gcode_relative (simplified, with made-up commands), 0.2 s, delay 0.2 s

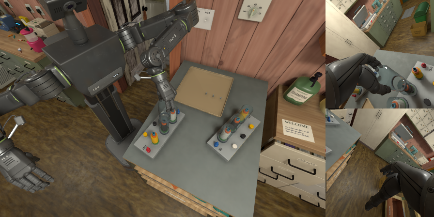R 324 -383 1173, 0 0 -100, 100 0 0, 81, tips 13 -10 103, 18 89 104, 3 90 105, -11 90 102, -24 88 86. L 439 77 1145, 0 1 -100, -97 25 0, 49, tips 12 -5 105, 21 -67 105, 5 -66 105, -8 -36 47, -18 -35 43. Base. Camera 697 -198 1651, -41 41 -81, 75 67 -4

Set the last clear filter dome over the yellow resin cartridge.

T1 G91 G1 X0.0 Y-0.3 Z-0.1
T2 G91 G1 X-1.1 Y-16.4 Z-14.0 A-0.1 B-0.3 C-1.5 S34.2
